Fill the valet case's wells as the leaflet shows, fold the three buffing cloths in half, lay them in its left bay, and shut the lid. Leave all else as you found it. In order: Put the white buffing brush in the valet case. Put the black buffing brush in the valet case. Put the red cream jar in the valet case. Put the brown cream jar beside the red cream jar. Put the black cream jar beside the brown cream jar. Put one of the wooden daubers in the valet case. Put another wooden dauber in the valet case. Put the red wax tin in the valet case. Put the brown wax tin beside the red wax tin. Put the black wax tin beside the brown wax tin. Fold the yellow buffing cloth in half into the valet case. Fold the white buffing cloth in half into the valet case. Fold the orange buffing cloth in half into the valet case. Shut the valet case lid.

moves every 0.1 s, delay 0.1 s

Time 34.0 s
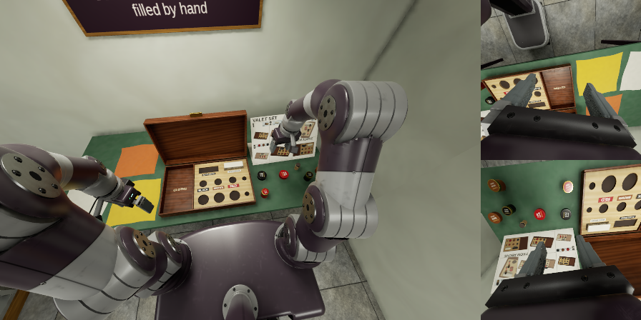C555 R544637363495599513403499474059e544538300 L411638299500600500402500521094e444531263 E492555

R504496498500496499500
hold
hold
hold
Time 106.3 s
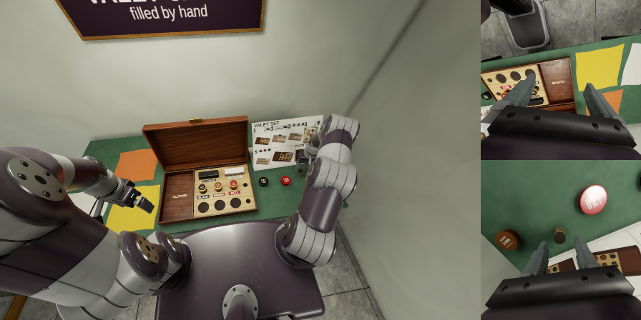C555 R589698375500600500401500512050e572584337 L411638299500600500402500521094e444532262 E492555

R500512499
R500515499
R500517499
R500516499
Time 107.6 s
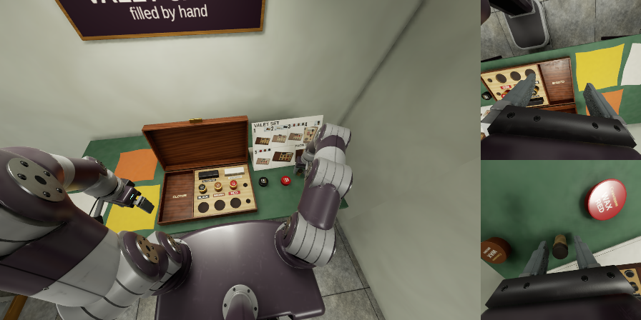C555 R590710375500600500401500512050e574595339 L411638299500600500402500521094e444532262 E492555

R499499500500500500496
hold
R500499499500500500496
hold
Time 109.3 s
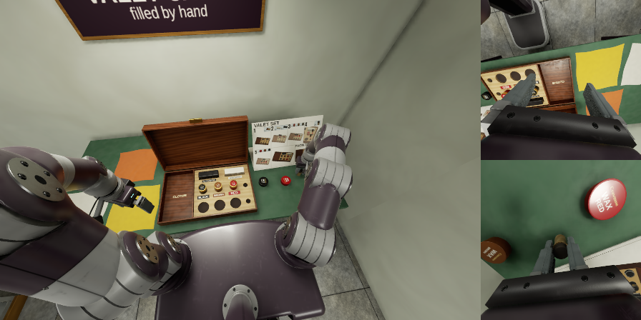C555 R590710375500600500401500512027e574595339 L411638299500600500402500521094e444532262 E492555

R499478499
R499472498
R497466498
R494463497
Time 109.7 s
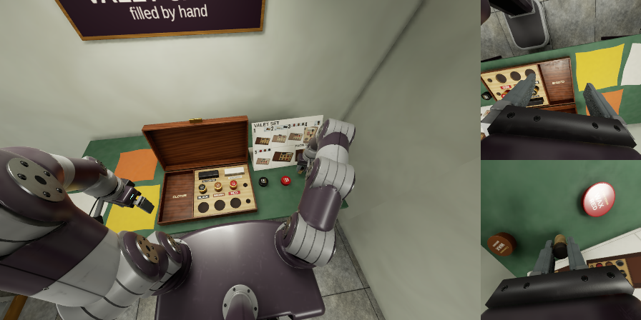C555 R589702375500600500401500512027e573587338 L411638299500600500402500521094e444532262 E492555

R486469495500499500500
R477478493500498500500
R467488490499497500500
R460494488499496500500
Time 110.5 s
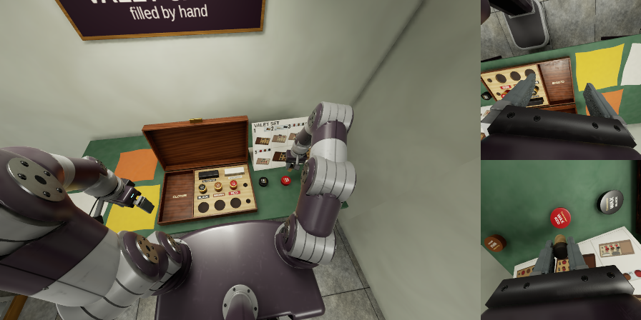C555 R567688369500600500400500506027e558571334 L411638299500600500402500521094e444532262 E492555

R456499487500496500500
R456500487500496501500
R456500488500496501500
R456500488500496501500
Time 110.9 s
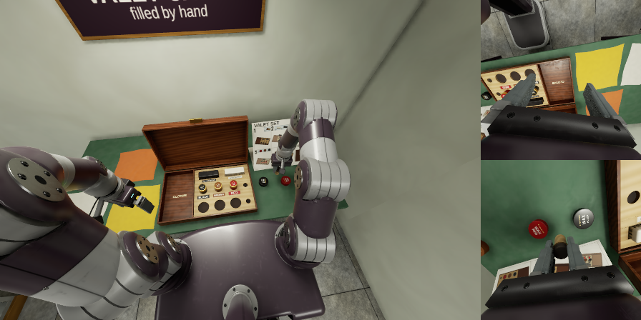C555 R549688364501600500400501500027e546568334 L411638299500600500402500521094e444532262 E492555

R456500487500496501500
R456500487500496501500e470496498 Le500501500
R456499487500496501500
R456499488500496501500
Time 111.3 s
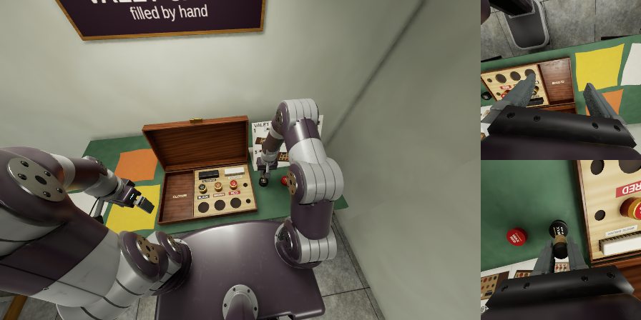C555 R533688360501600500400501495027e534566332 L411638299500600500402500521094e444532262 E492555

R456500488500496501500
R458501488500496501500
R469507491500497501500
R482514495
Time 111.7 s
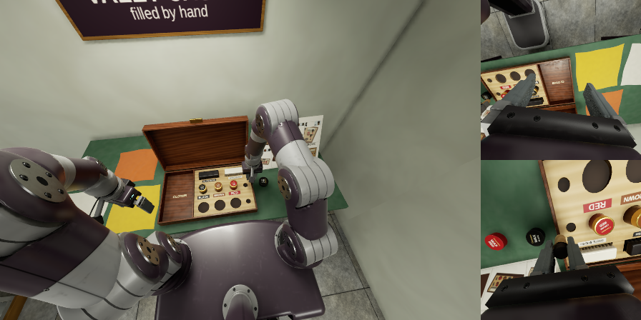C555 R513689354501600500401501488027e521566329 L411638299500600500402500521094e444532262 E492555

R493516498
R499514499
R501508499
R501503499
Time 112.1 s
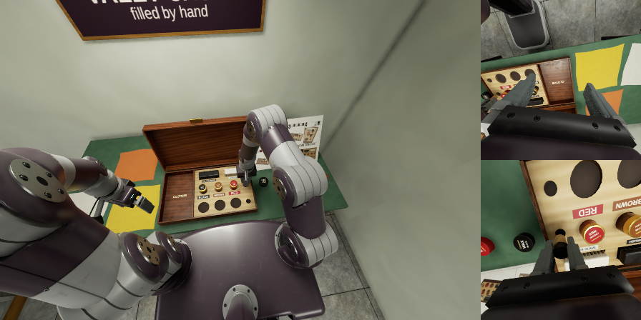C555 R508695353500600500401500487027e517571331 L411638299500600500402500521094e444532262 E492555

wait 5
R501499499
hold
hold
R501501499500499500500
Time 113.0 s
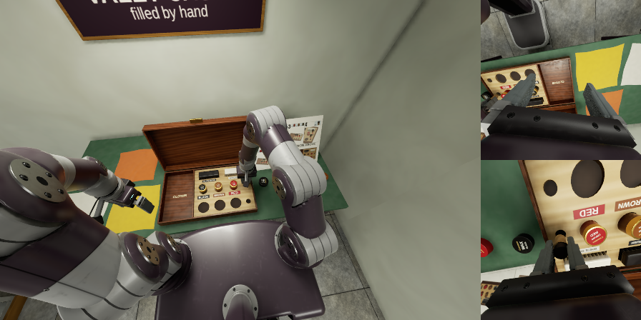C555 R508696353500600500401500487027e517572331 L411638299500600500402500521094e444532262 E492555

R501503498
R501504498
R500504498
R500505499
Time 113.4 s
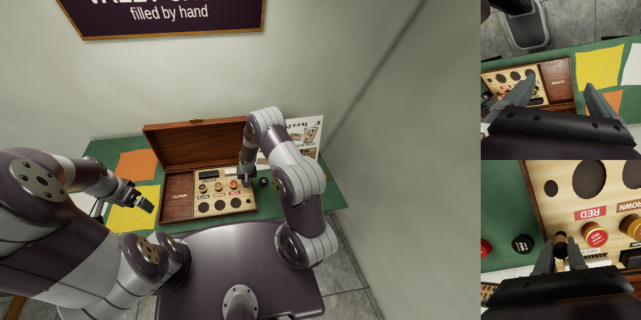C555 R508697353500600500401500486027e517573332 L411638299500600500402500521094e444532262 E492555

R501505500
R501505500
R501505499
R500505499
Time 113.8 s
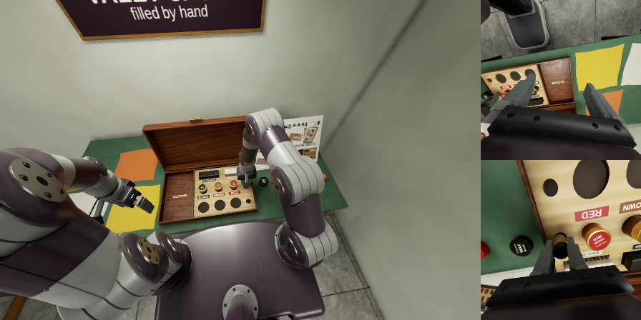C555 R508699353500600500401500486027e517575333 L411638299500600500402500521094e444532262 E492555

R500504499
R500504499
R501505499
R501505499
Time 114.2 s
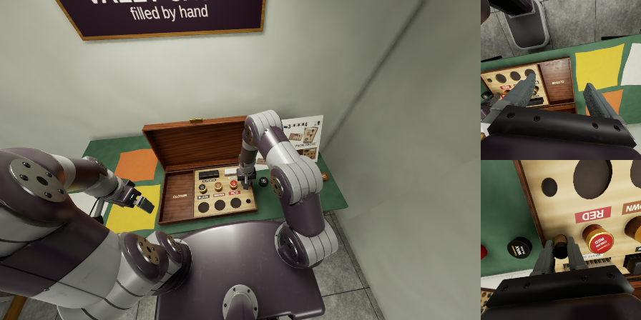C555 R508702353500600500401500486027e516577333 L411638299500600500402500521094e444532262 E492555

R501505499
R501499499
hold
hold
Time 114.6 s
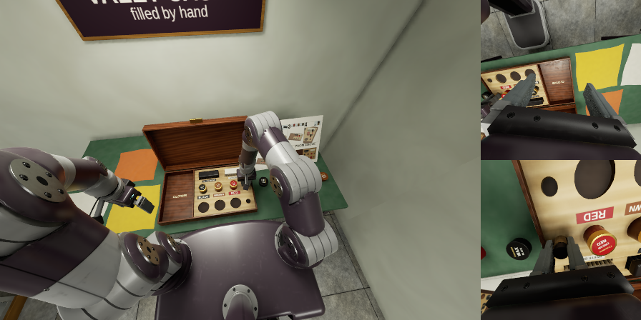C555 R508703353500600500401500486027e516578334 L411638299500600500402500521094e444532262 E492555

hold
hold
hold
R500499499500500500513
hold
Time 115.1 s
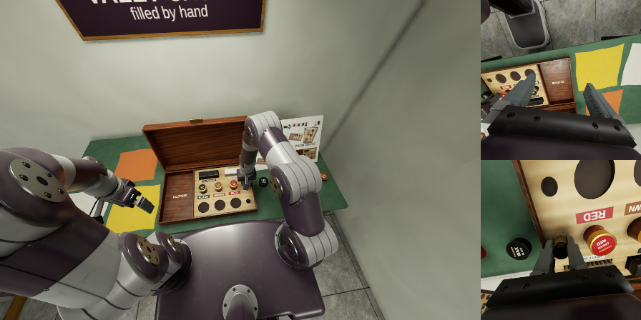C555 R508703353500600500401500486027e516578334 L411638299500600500402500521094e444532262 E492555

hold
hold
R501499499
R501494499
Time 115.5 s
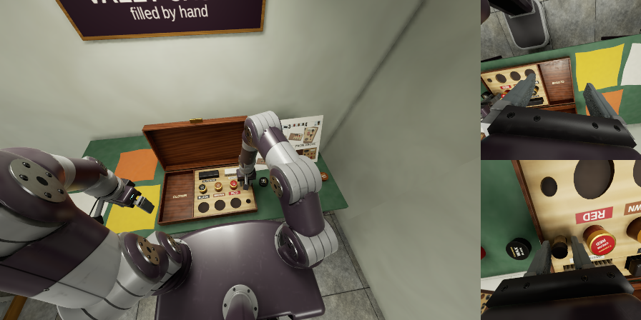C555 R508703353500600500401500486040e516578334 L411638299500600500402500521094e444532262 E492555

R501487499
R501478499
R501472499
R505467500500501500500
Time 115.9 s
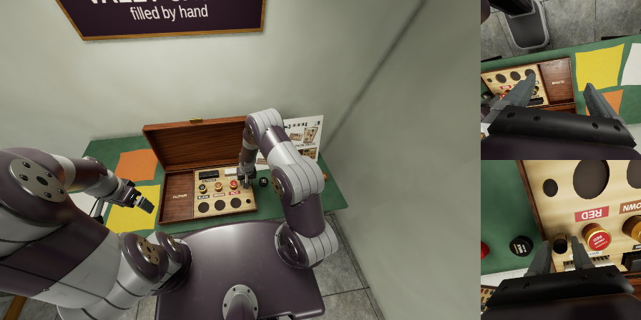C555 R508699353500600500401500486040e517574332 L411638299500600500402500521094e444532262 E492555

R512464500500503500500
R521466502501508500500
R530471503502513501503
R537474504502515501500
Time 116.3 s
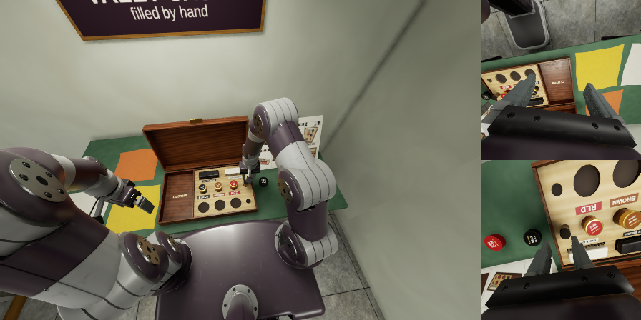C555 R513684353500600501400500492040e522562326 L411638299500600500402500521094e445532262 E492555

R540476505502516500500
R541477505502517499500
R541477505502517500500
R541477505503516500500
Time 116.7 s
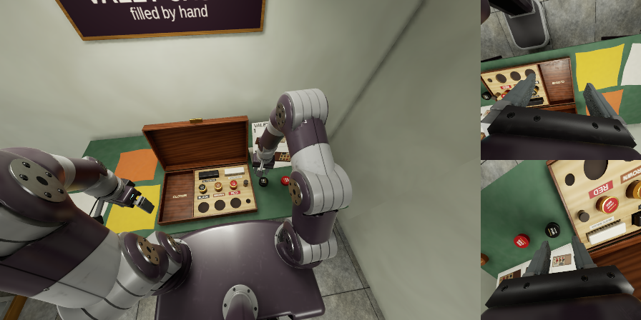C555 R528673356499600504401499515043e534553322 L411638299500600500402500521094e444532262 E492555

R541477505503516500503
R541477505502517499500
R541477505502517499500
R541477505502516500500
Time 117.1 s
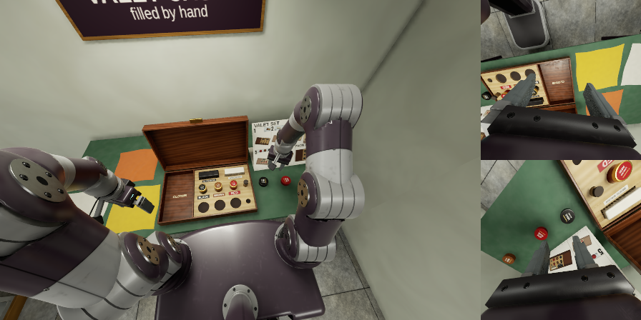C555 R545664358500600508407497538046e544547316 L411638299500600500402500521094e444532262 E492555

R541477505502516500500
R541476506502517499500
R541476505502517499503
R541476505503517500500
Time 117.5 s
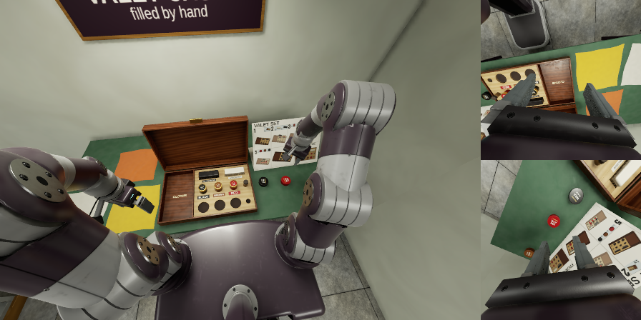C555 R561654360502599511419495558046e551543310 L411638299500600500402500521094e444532262 E492555

R540477505503517500500
R541477505502516500500
R540477505502516500500
R536479505502514499500
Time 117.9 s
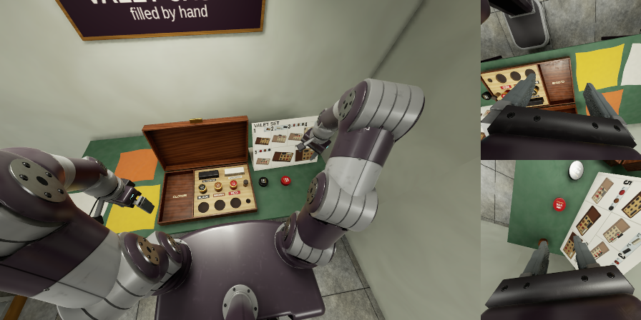C555 R578645363504599514435492576049e557541306 L411638299500600500402500521094e444532262 E492555

R530483504502512499500
R523487503502509499500
R516490501501507500500
R509494500
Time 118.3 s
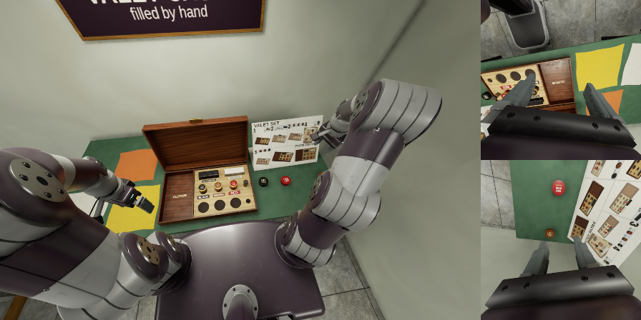C555 R591637364507599516449490586049e561541305 L411638299500600500402500521094e444532262 E492555

hold
hold
hold
hold
hold
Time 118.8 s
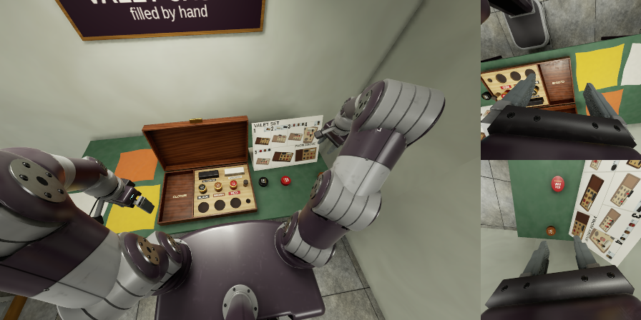C555 R593636365507599516452490587049e561541305 L411638299500600500402500521094e444532262 E492555

R498499499
hold
hold
hold
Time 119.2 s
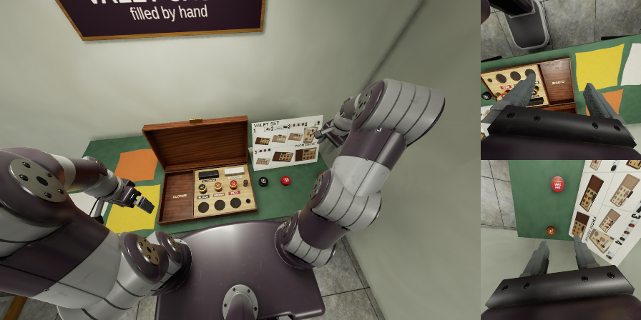C555 R593636365507598516452490587049e561541305 L411638299500600500402500521094e444532262 E492555

B501498501
B506493504
B513485509
B521476515
B528467520
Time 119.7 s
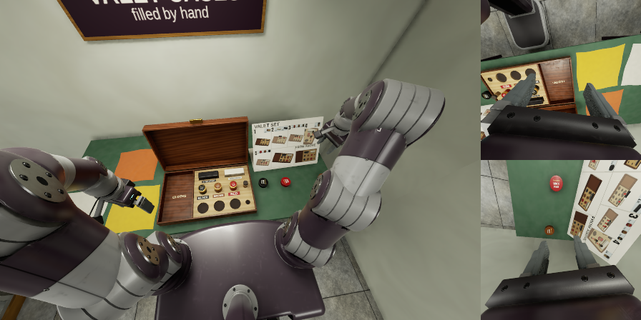C555 R593635365508598516452490587049e562541306 L411638300500600501402500521094e445532264 E492555

B534460524
B539455527
B542452529
B544450531
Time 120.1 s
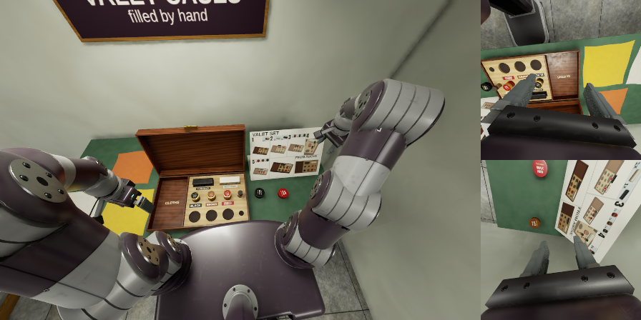C555 R593636365507598516452490587049e561541305 L411638299500600500402500521094e444532263 E492555

B545449532
B544449531
B542451530
B539455527
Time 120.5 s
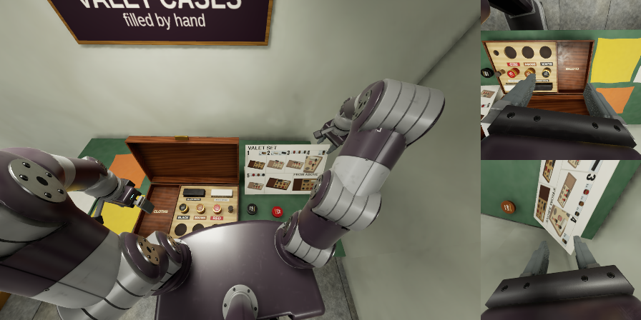C555 R593636365507599516452490587049e561541305 L411638299500600500402500521094e444532262 E492555

B534461524
B528468520
B522475516
B514483510
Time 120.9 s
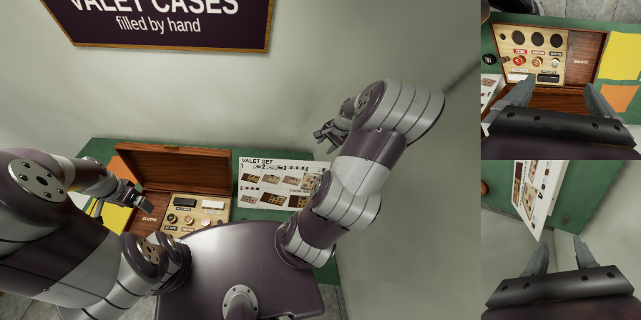C555 R592637364507599515452490587049e560541303 L410638299500600500402500521094e443532261 E492555

B506492505
hold
hold
hold
